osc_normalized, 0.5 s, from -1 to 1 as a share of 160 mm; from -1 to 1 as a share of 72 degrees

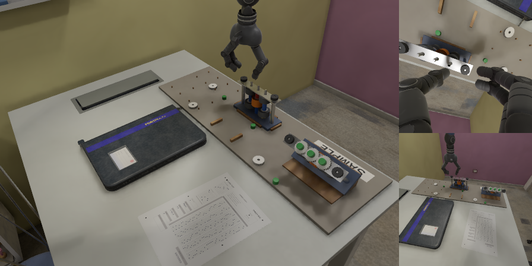R 728 -689 166, 1 2 -100, 39 92 3, 55, tips 0 -46 174, 15 31 161, -15 31 161. Base. Camera -230 -836 705, 72 25 -65, 27 -96 -7

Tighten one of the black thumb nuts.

[0.006, -0.005, -0.025, -0.002, 0.000, 0.507, 0.62, 0.000, 0.087, -0.054, 0.000, -0.021, 0.002, 0.000, -0.024, 0.001, 0.000, 0.000, 0.000]
